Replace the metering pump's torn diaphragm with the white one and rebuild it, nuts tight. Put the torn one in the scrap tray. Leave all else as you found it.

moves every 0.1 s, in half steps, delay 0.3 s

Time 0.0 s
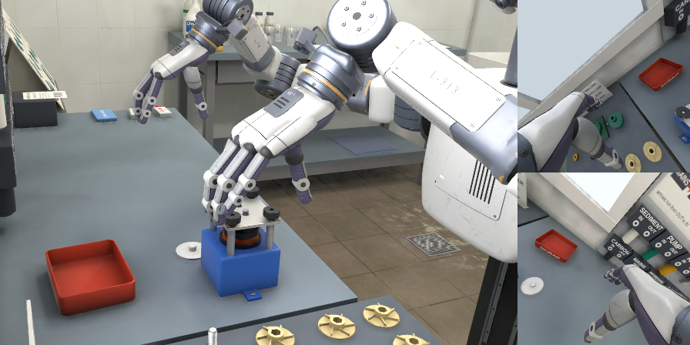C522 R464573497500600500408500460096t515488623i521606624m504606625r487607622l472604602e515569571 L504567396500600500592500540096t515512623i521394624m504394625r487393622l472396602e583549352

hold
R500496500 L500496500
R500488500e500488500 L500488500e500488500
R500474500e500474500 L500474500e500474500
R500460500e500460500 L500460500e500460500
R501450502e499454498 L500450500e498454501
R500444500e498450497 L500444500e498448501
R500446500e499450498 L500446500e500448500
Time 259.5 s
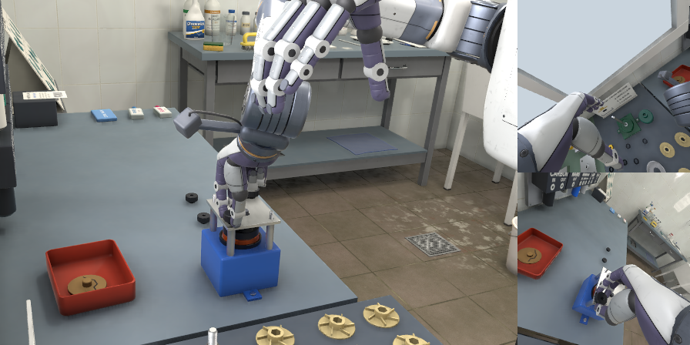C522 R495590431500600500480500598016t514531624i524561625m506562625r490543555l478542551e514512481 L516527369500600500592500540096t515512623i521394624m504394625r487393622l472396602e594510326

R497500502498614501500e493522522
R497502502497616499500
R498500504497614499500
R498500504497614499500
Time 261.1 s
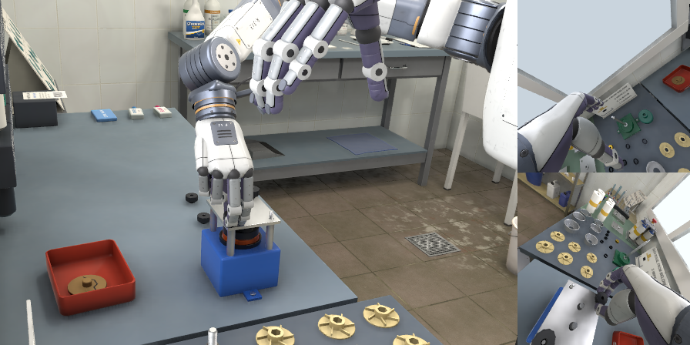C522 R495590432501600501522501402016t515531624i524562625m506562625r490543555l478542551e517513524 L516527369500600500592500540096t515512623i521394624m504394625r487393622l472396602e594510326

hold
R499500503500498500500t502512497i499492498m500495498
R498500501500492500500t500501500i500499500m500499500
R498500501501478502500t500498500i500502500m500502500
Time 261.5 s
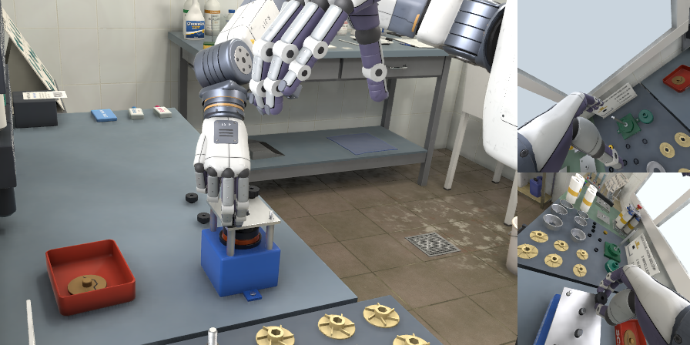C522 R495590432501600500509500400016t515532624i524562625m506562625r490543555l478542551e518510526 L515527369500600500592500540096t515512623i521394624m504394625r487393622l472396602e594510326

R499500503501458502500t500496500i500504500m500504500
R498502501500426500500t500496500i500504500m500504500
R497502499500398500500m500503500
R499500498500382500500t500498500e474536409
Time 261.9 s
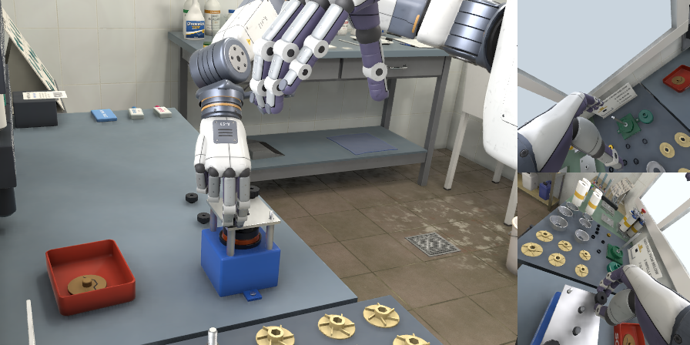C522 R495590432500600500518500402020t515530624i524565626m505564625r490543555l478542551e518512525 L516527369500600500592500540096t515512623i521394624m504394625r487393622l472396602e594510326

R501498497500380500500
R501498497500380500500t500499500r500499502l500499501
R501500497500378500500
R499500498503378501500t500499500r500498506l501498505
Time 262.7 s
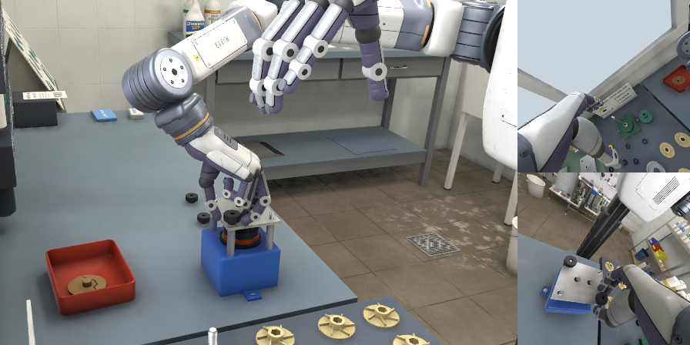C522 R495590432500600499599500515028t515525624i524568626m505568625r490541560l478540554e512524493 L515527369500600500592500540096t515512623i521394624m504394625r487393622l472396602e594510326

R500498500502380503500l500500502
R500498500501380502500r500500502e510450486
R500500500500380500500l500500502
R500500500500380500500r500501501
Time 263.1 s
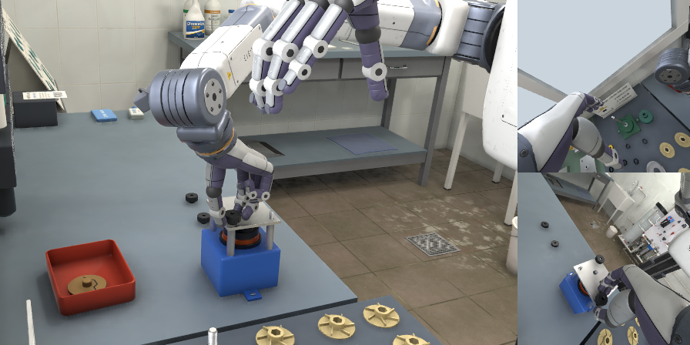C522 R495590432500600500555500583029t515525624i523568626m506569625r490539564l478540557e514519479 L515527369500600500592500540096t515512623i521394624m504394625r487393622l472396602e594510326

R501500502500382500500l501500501
R501498502500382500500
R501498502500380500500l501499501
R500500500500380500500
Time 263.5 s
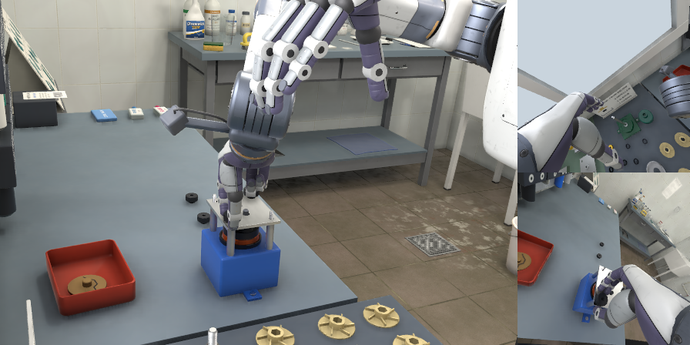C522 R495590431500600500475500597029t515525624i523568626m506569625r490540566l478540559e515510479 L515527369500600500592500540096t515512623i521394624m504394625r487393622l472396602e594510326

R500500500500382500500
R501500502500380500500
R501500502498380501500
R501500502497380499500e510526629
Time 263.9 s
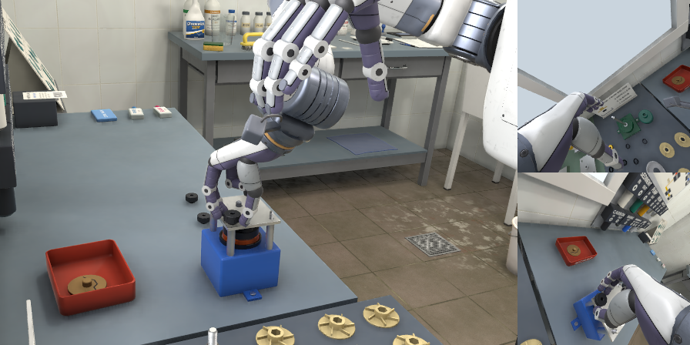C522 R495590432500600500411500546029t515525624i523568626m506569625r490540566l479539560e515504491 L516527369500600500592500540096t515512623i521394624m504394625r487393622l472396602e594510326

R499500503499384498500e514538616
R495500503500398500500
R495500503498408501500
R497500499497424499500
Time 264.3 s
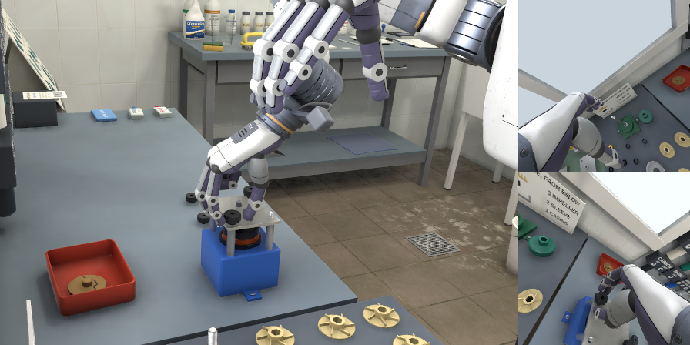C522 R496590432501600500406501465029t515525624i523568626m506569625r490540566l479539560e516503513 L516527369500600500592500540096t515512623i521394624m504394625r487393622l472396602e594510326

R497500499497454499500
hold
hold
hold
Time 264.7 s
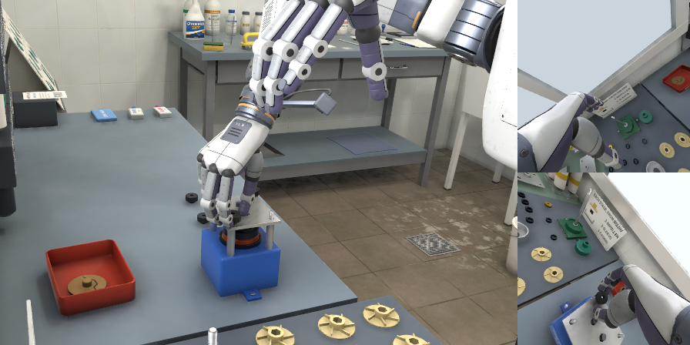C522 R496590432500600500443500418029t515525624i523568626m506569625r490540566l479539560e519505526 L515527369500600500592500540096t515512623i521394624m504394625r487393622l472396602e594510326

Ri500498499m500499500
R502500499500502500500t500504500i500494499m500495500
R502500499500504500500i500495500e498508501
R502500499500504500500t500504500i500501500m500495500e498514504
R501500502502506499500t500503500m500495500e497518507
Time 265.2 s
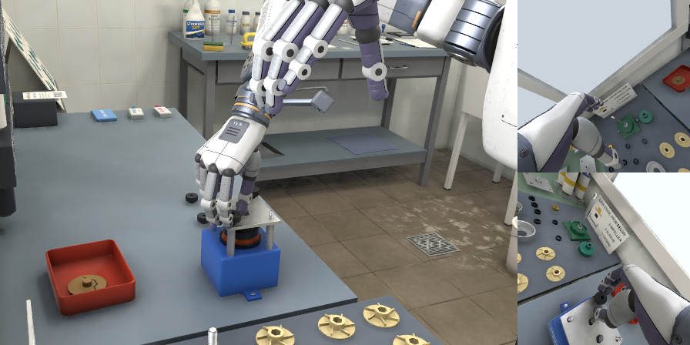C522 R495590432500600500446500416029t515525624i523568625m506569625r490540566l479539560e520505526 L515527369500600500592500540096t515512623i521394624m504394625r487393622l472396602e594510326

R501500502500520500500t500503500m500500499e497516502
R501502502500540500500i500498500m500497499
R502500499500572500500t501510497i499493499m499493497r500500498l500501498e485534478
R501500497500600500500t502518494i499489497m499488496r500500497l501500497
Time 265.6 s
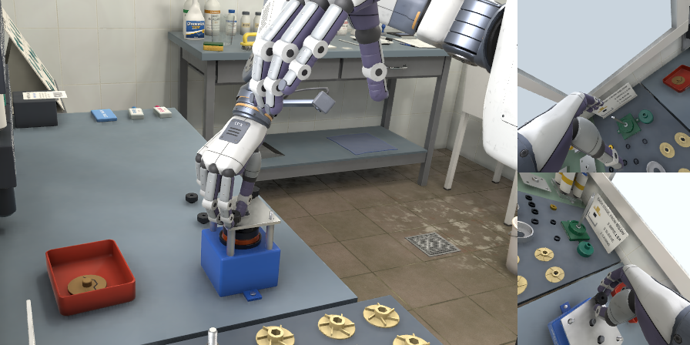C522 R495590432500600500443500418022t515529624i523567625m506565626r490540566l479539560e519507527 L515527369500600500592500540096t515512623i521394624m504394625r487393622l472396602e594510326

R501500497500616500500t502519493i499489497m499488495r500500497l501500497
R499498496501620502500t502519493i499489497m500488495r500500497l501500497
R498498497503622501500t503520493r500500497e480502385
R498498497503622501500r500500497l500500498e488498382
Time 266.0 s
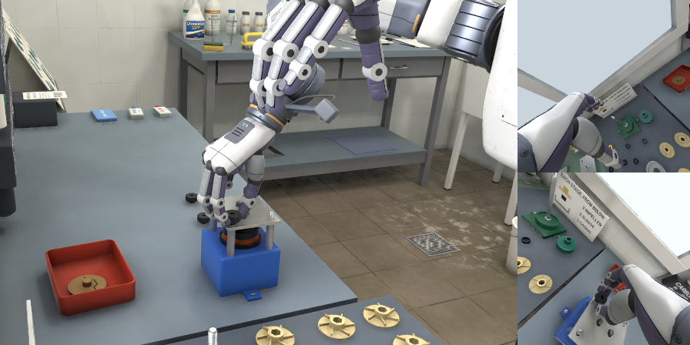C522 R496590432501600500413501451017t515532624i523565625m506563625r490540564l479539558e517512523 L516527370500600500592500540096t515512623i521394624m504394625r487393622l472396602e594510326

R498498497501620502500r500500497l500500498
R498498497501620502500e501502402
R497500499502622499500m499490496r500501497l500501498e509490410
R496498498502622499500e514480418
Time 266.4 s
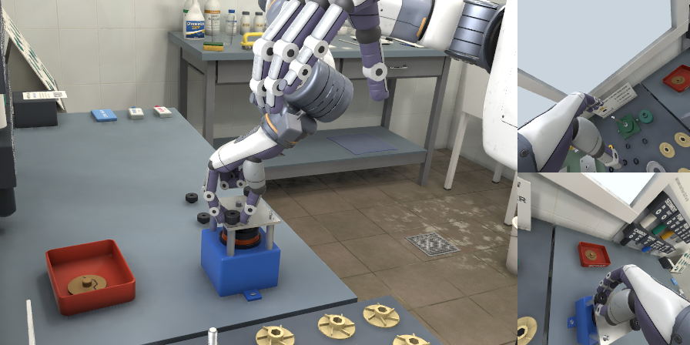C522 R496590432500600499405501532017t514531624i524563625m506562625r490540561l479539555e513514502 L516527369500600500592500540096t515512623i521394624m504394625r487393622l472396602e594510326

R494498499500622500500
R496498501500622500500r500501499l500501499
R496498501499622498500
R496498501499622498500
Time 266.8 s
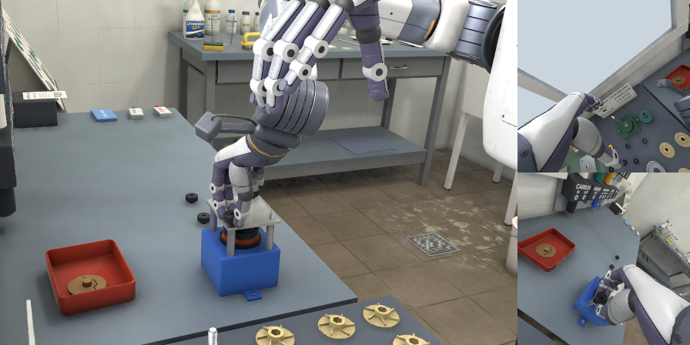C522 R496590431500600500460500592016t514531624i524563625m506562625r490541557l479540552e514513484 L516527369500600500592500540096t515512623i521394624m504394625r487393622l472396602e594510326

R497498502500620500500t505521492r499501499l500501499
R495498503500620500500
R495498503498622501500
R496498505497622499500
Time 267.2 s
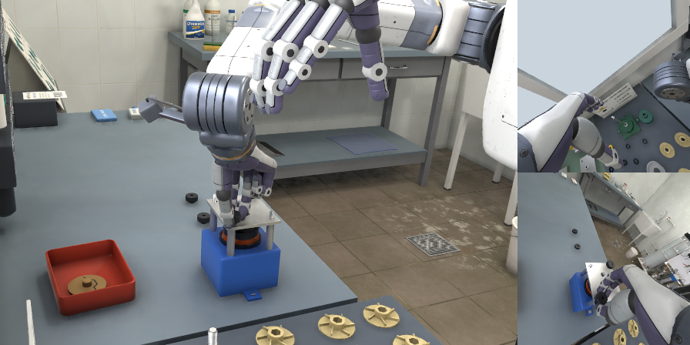C522 R495590431500600500541500591016t513531624i524563625m506562625r490541557l478541551e514520479 L515527369500600500592500540096t515512623i521394624m504394625r487393622l472396602e594510326

R496498505497622499500
R498498504497622499500e495498603
R499498506498620501500
R499498506498622501500
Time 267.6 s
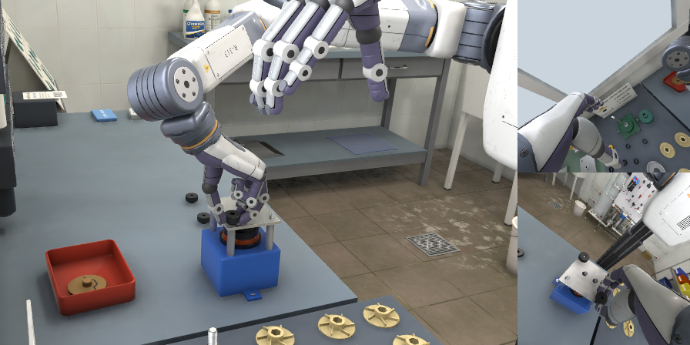C522 R495590431499600501595500531016t514532624i524563625m506562625r490542556l478542551e512525487 L516527369500600500592500540096t515512623i521394624m504394625r487393622l472396602e594510326

R501498504497624499500
R501498504497620499500t506520493m500489495r500501500e525472611
R501498504498610501500
R502498503498604501500i498490496
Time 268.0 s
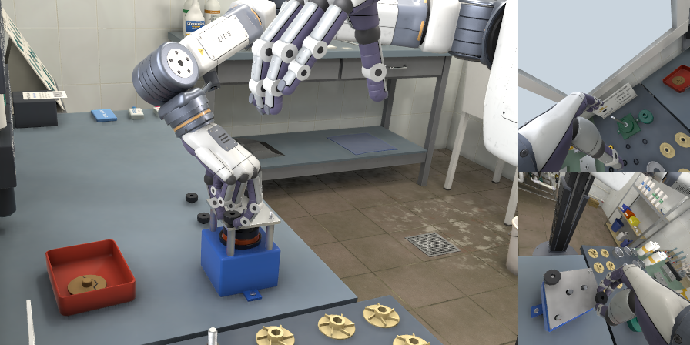C522 R495590432500600502587501450016t514532623i524563625m505563625r490542556l478542551e512524507 L515527369500600500592500540096t515512623i521394624m504394625r487393622l472396602e594509325

R502498503497578502500
R502496503496542501500
hold
R501498502
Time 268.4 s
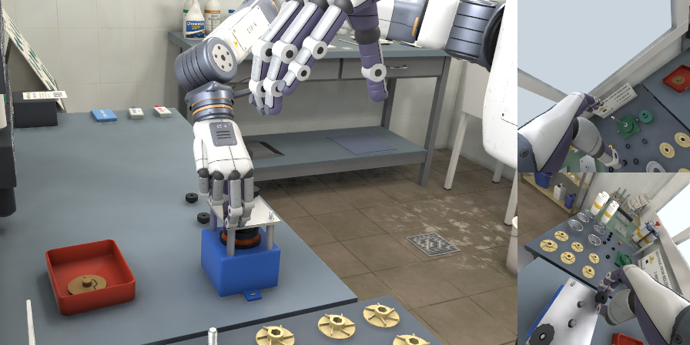C522 R495590432500600502527502404016t515532623i524564625m506563625r490543556l478542551e516517525 L515527369500600500592500540096t515512623i521394624m504394625r487393622l472396602e594510326

hold
hold
hold
hold
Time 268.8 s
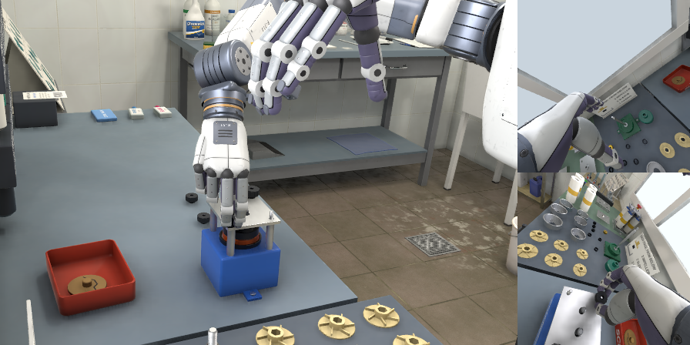C522 R495590432501600500509500400016t516532623i524564625m506563625r490543556l478542551e518514528 L515527369500600500592500540096t515512623i521394624m504394625r487393622l472396602e594510326

hold
R501498502500498500500t503517494i498490497m500491496
R500498500500492500500t501507498i499496499m500496499
R500496500500478500500t500499500i500501500m500501500
R500498500500458500500t500497500i500503500m500503500
R500498500500426500500t500496500i500504500m500504500
R500500500500398500500
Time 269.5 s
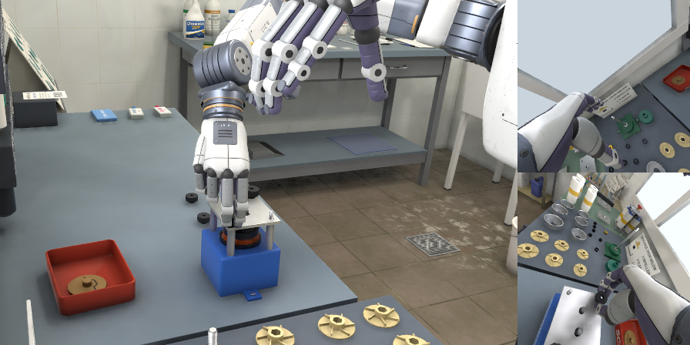C522 R495590432501600500510500401017t516532624i524565625m506563625r490543556l478542551e518515527 L515527369500600500592500540096t515512623i521394624m504394625r487393622l472396602e594510326

R499500498500382500500
R498500497500380500500i500498500
R499498496500378500500
R501500497500380500500t500499500m500501500r500499502l500499502
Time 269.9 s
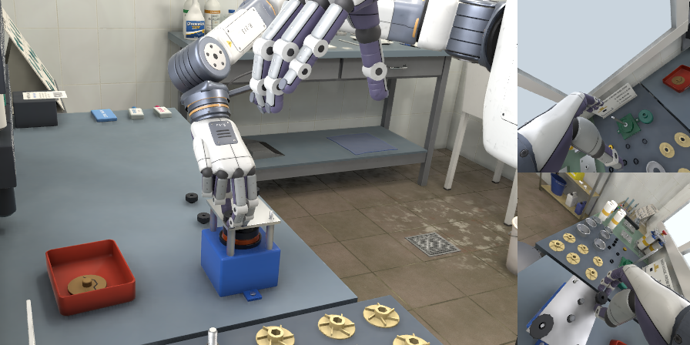C522 R495590432500600501555501416025t516528624i524569625m505567626r490543556l478542551e515522520 L516527370500600500592500540096t515512623i521394624m504394625r487393622l472396602e594510326

R500500500500380500500t500498500i500501500r500499504l500499503
R500500500503380501500m501501500r500497505l501498506e506490399
R499500498502378503500t500498501r500499506l501499503
R499498498502380503500e513458431
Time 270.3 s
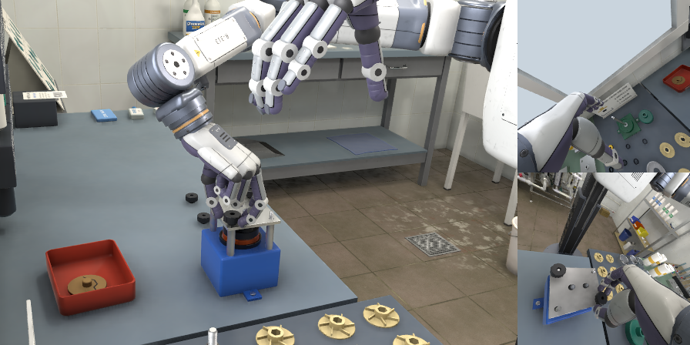C522 R495590432500600499599500484025t516527624i524567625m506568625r490542556l478542551e511526498 L515527369500600500592500540096t515512623i521394624m504394625r487393622l472396602e594510326

R500498500501380502500r500501503l500500502e514442442
R498496501501380502500r500500502
R500500500501380502500r500500502e510452486
R500500500501380502500l500500502
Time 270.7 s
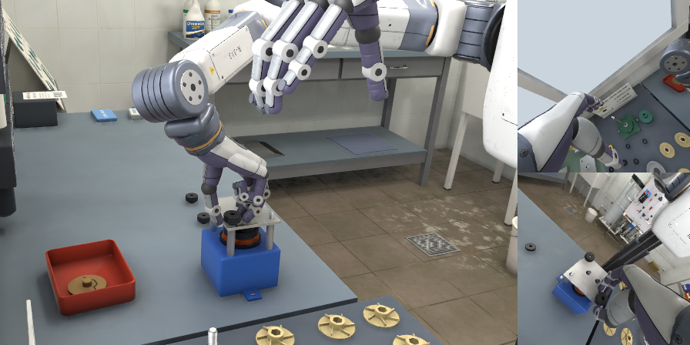C522 R495590431500600499578501562029t515525624i524568625m506569626r490540563l478540556e513522482 L515527369500600500592500540096t515512623i521394624m504394625r487393622l472396602e594510326

R501500502503380501500
R501500502502382499500
R501500502500380500500l501499501
R501500502500380500500
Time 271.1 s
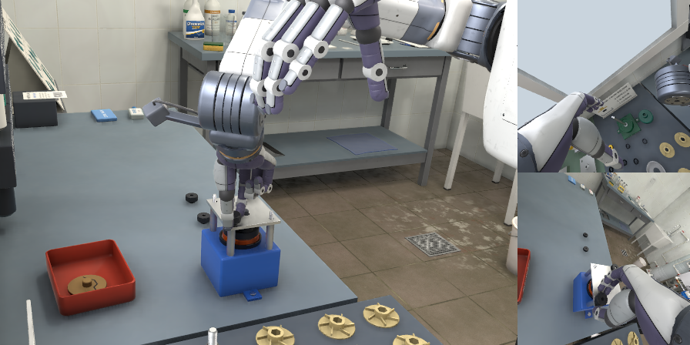C522 R495590431499600499505501600029t515525625i524568625m506569626r490541565l478540558e515512478 L515527369500600500592500540096t515512623i521394624m504394625r487393622l472396602e594510326

R501498502500382500500
R500500500500382500500
R500500500500382500500
R501500502500380500500e504510616
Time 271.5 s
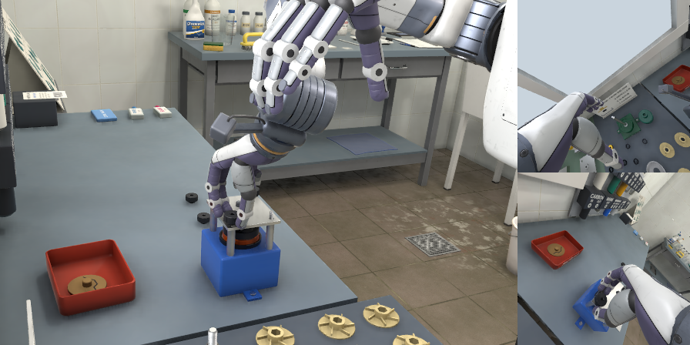C522 R495590432500600500430500571029t515525625i524568625m506569626r490541566l479539560e515504487 L516527369500600500592500540096t515512623i521394624m504394625r487393622l472396602e594510326

R499500503499380498500e509522624
R498500504499382498500
R497500502498396501500
R498500501498408501500
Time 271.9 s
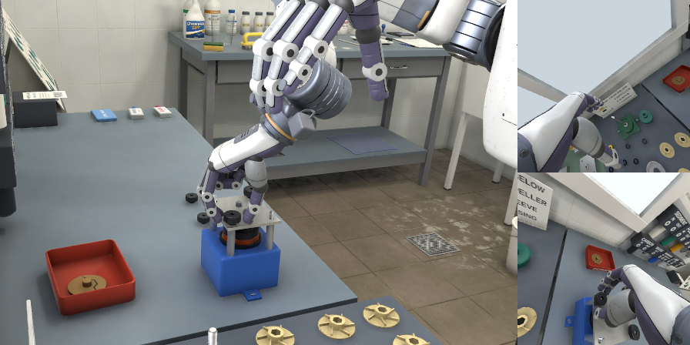C522 R496590432500600500400500496029t515525625i524568625m506569626r490541566l479539560e516502506 L516527369500600500592500540096t515512623i521394624m504394625r487393622l472396602e594510325

R497500499499424498500
R494498499499454498500
hold
hold
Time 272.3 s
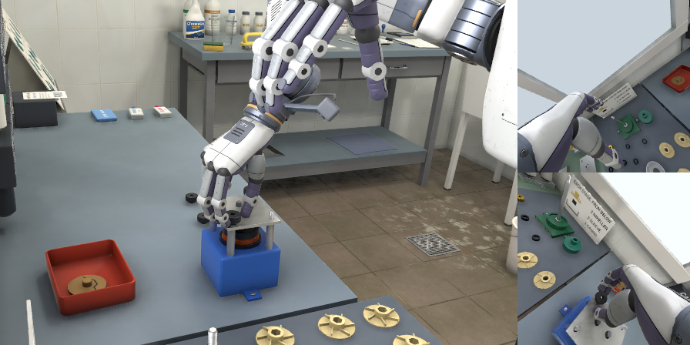C522 R496590432500600501430500429029t515525625i524568625m506569626r490541566l479539560e519504523 L515527370500600500592500540096t515512623i521394624m504394625r487393622l472396602e594510326

hold
R501500502498502501500t500506500i500496501m500494500
R503500501500504500500e499510506
R503500501500504500500t500506500i500495500m500494500e498516508
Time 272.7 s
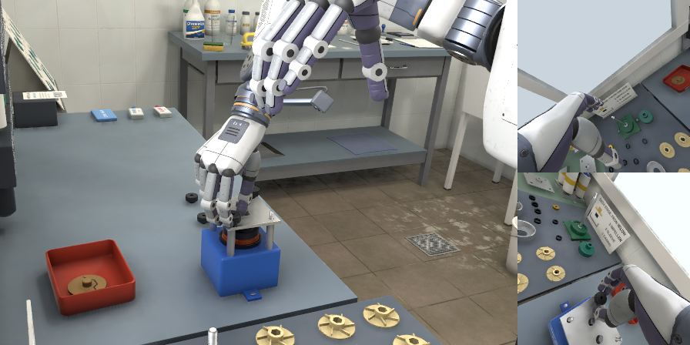C522 R495590432501600500446501416029t515525625i524568625m506569626r490541566l479539560e520502524 L515527369500600500592500540096t515512623i521394624m504394625r487393622l472396602e594510325

R500502500500508500500t500505499i500498499m500500499e497520509
R500502500500520500500t500506498i499495498m500496498l500500499e494536509
R501500502500540500500t501514495i499491497m499492496r500500497l500500498e492542506
R502500499500572500500t503521492i498487496m499488495l501500497e484552487
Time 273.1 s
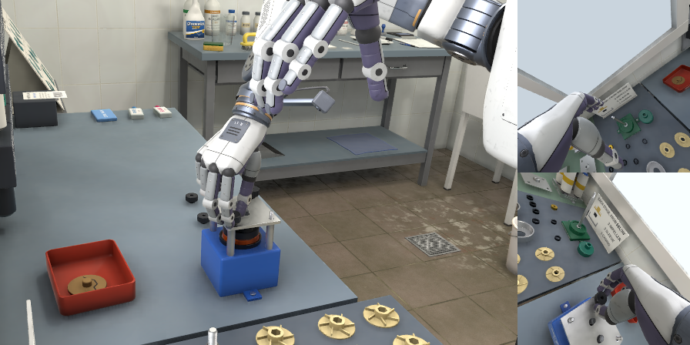C522 R495590432500600500444500417021t515530625i524566626m507565626r490541566l479539560e520503525 L515527369500600500592500540096t515512623i521394624m504394625r487393622l472396602e594510326

R502500499500600500500t502517494i498489497m499489496r500500497
R501500497500618500500t502517494i498489497r500500497l501501497
R499500498501622502500t502519493i498488496m500489496
R499500498501620502500t502520493r500500497l500500498e480506385
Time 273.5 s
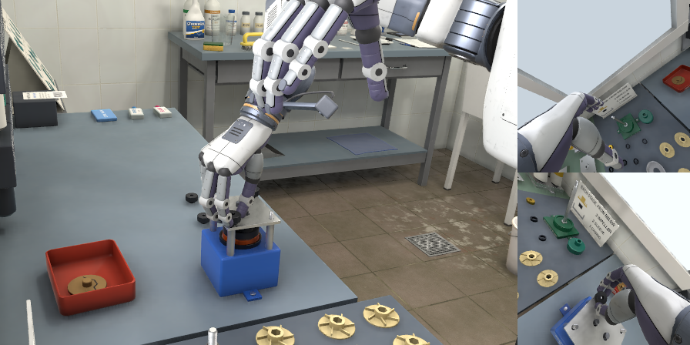C522 R496590432501600500424501435017t515532624i524564625m506564625r490541564l479539558e518511526 L515527369500600500592500540096t515512623i521394624m504394625r487393622l472396602e594510326

R499500498503620501500i498489497r500500497l500500498e489494384
R499500498502620499500l500500498
R497500499502622499500r500501497l500501498e501502402
R497500499502620499500e509486407
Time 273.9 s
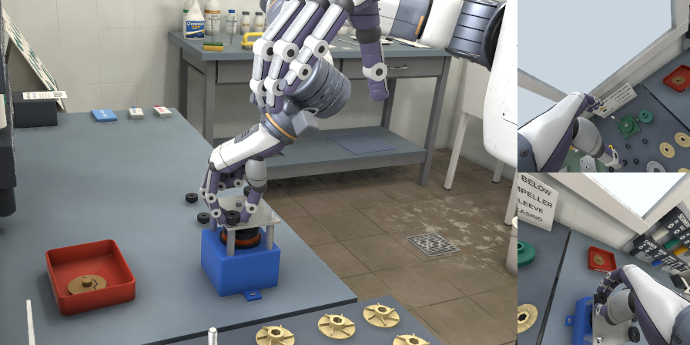C522 R496590432500600499401500512017t515531624i524563625m506563625r490541561l479540555e513515508 L516527369500600500592500540096t515512623i521394624m504394625r487393622l472396602e594510326

R497500499502622499500e513480416
R496500501500620500500t503522492m500491496r500501499l500501499e513486431
R496500501500620500500e509504453
R496500501500620500500
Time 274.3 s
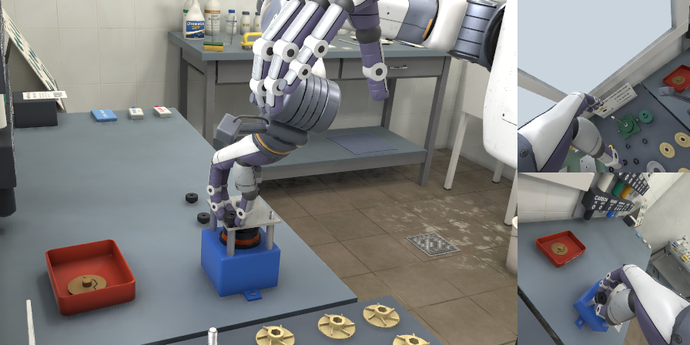C522 R496590431500600500442500581017t515531624i524563625m506562625r490541557l479540552e513514488 L516527369500600500592500540096t515512623i521394624m504394625r487393622l472396602e594510326

R497500502500620500500r499501499
R495500503500620500500
R495500503498620501500
R496500505498622501500e489514548
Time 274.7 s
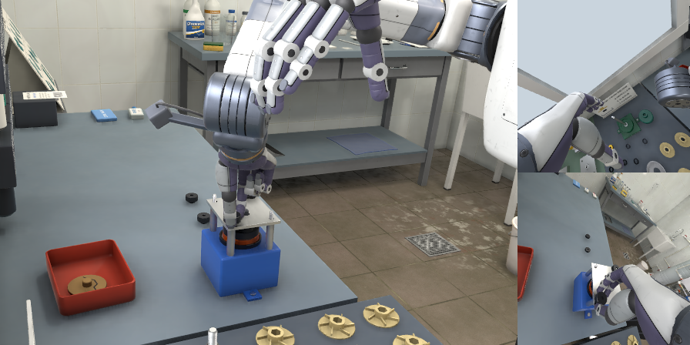C522 R495590431500600500522500598017t515531624i524563625m506563625r490542556l478541551e515515478 L516527369500600500592500540096t515512623i521394624m504394625r487393622l472396602e594510326

R496500505498622501500
R498500504497622499500
R499500506497620499500
R499500506498622501500
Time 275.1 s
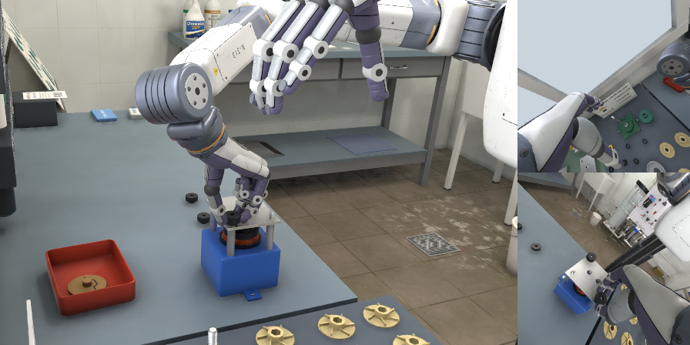C522 R495590431499600501587500550017t514531624i524563625m506563625r490543556l478541551e513520482 L516527369500600500592500540096t515512623i521394624m504394625r487393622l472396602e594510325

R499500506498620501500
R501500504498622501500t505521492
R501500504498622501500
R501500504498616501500
